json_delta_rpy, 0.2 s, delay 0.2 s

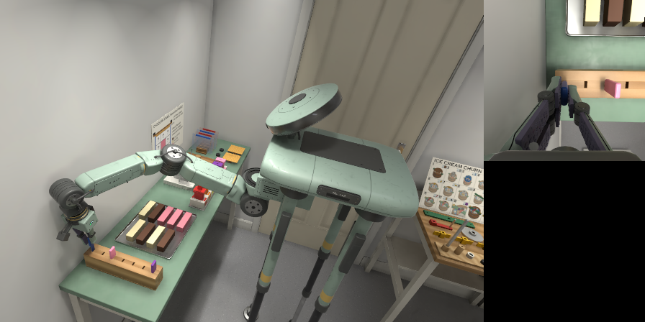R 725 338 132, 2 -21 -98, -100 -2 -2, 8. Base. Camera 139 878 947, 16 -83 -53, -95 -27 14

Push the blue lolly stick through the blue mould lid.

{"arm": {"position": {"x": -6.3, "y": -14.6, "z": 25.1}, "grip": 0.00}}
